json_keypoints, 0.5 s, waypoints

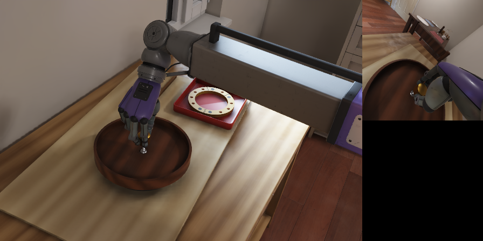R 757 -182 875, 0 0 -100, 13 99 0, 21, tips 15 26 122, 25 61 123, 6 63 123, -8 29 64, -17 31 56. Base. Camera 572 487 1484, 12 -77 -62, -97 -23 10
{"arm": {"points": [757.0, -181.7, 995.2, 754.2, -202.0, 875.2, 759.6, -161.7, 875.1], "thumb": [15.2, 26.4, 121.7], "index": [24.6, 61.4, 122.5], "middle": [6.2, 62.7, 122.8], "ring": [-7.9, 29.0, 64.3], "little": [-16.9, 30.9, 56.4]}, "base": [0.0, 0.0, 0.000]}

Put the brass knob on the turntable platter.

{"arm": {"points": [756.9, -181.0, 982.1, 755.0, -194.2, 862.2, 758.5, -168.3, 862.1], "thumb": [17.6, 47.9, 114.0], "index": [21.7, 51.0, 119.9], "middle": [6.1, 52.2, 118.7], "ring": [-8.2, 29.3, 62.6], "little": [-16.4, 30.4, 57.9]}}
